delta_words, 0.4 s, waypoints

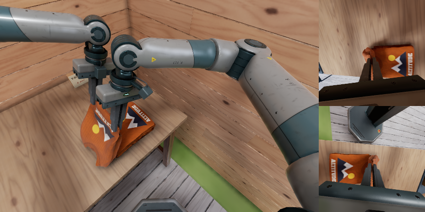R -147 440 264, -26 94 -23, -70 -35 -62, 7. L -252 440 383, -27 93 -24, 70 36 62, 7. Base. Camera 1439, 0 78 63, 100 0 0

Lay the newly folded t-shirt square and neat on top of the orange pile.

R right 82 down 87 away 76 tipnear 13 tipleft 15 close 1 L right 82 down 87 away 77 tipnear 13 tipleft 15 close 2 B500500500
